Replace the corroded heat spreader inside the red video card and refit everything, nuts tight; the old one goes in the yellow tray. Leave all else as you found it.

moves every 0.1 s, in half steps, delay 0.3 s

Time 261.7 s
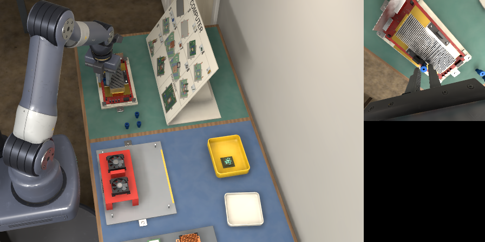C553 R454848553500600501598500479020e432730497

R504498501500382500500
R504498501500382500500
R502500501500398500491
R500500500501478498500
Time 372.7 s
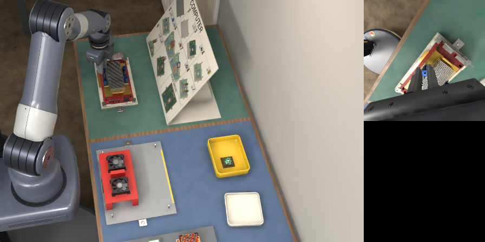C553 R451848566500600500548500588014e431735505

R504500499500618500497
R505500497500620500497
R505500497501618498497
R505500495501618498497
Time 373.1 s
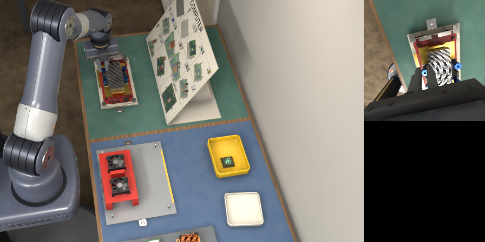C553 R451848567500600500598500518013e431735506

R504498495500602500510
R501498498500518500507
R498498501502430501500
R496500501502390501500
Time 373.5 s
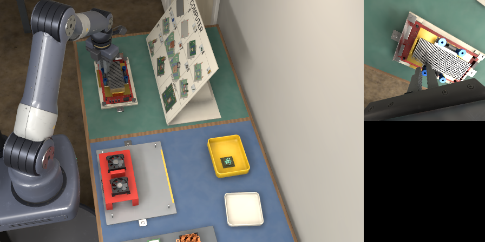C553 R452848567500600500576500435013e431735505

R494498498500382500500
R494498498500382500500
R494498498500382500500
R495500496500382500500
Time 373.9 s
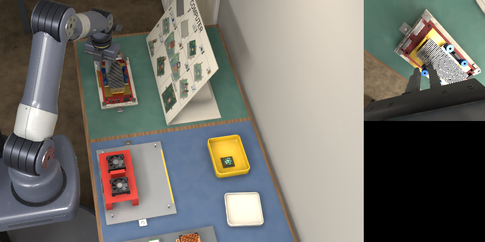C553 R452848567500600500595500468020e431735505

R495500495500380500500
R498498493500382500500
R500498494500400500491
R501498498500480500500
